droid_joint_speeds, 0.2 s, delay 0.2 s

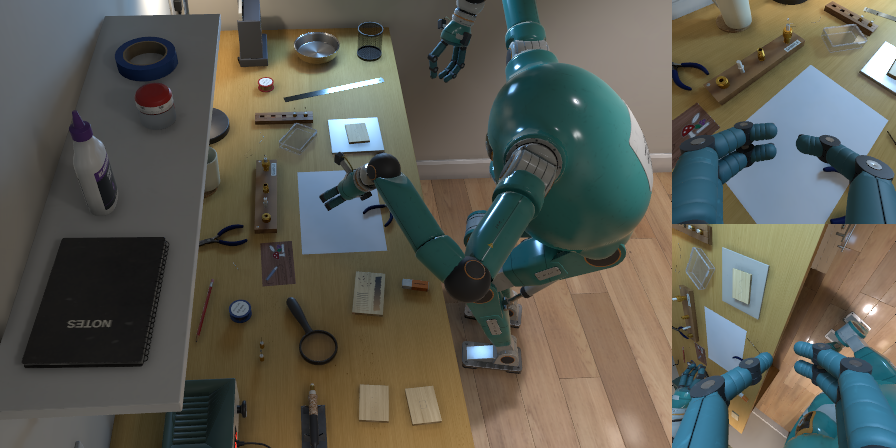R joints 33 113 45 144 -53 71 36, 318 -168 193, 25 35 -90, -72 -56 -42, 22, tips 0 -21 144, 12 19 146, -12 19 146. L joints 53 87 -3 126 -98 67 -71, 533 251 98, 53 -36 -77, -56 -83 1, 18, tips 0 20 130, 12 -15 131, -12 -15 131. Torso joints 278. Base. Camera 327 1445 1294, 11 -67 -73, -98 -18 1

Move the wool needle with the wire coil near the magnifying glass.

[0.04, 0.00, -0.02, 0.01, -0.01, 0.01, 0.68, 0.75, 0.000, 0.000, 0.000, 0.000, 0.000, 0.000, 0.000, 0.000, 0.000, 0.83, -0.42, -0.61, 0.17, -0.06, 0.80, 0.79, 0.91, 0.000, -0.001, 0.001, 0.000, 0.007, 0.000, 0.000, 0.007, 0.000, 0.000, 0.000, 0.000, 0.00]
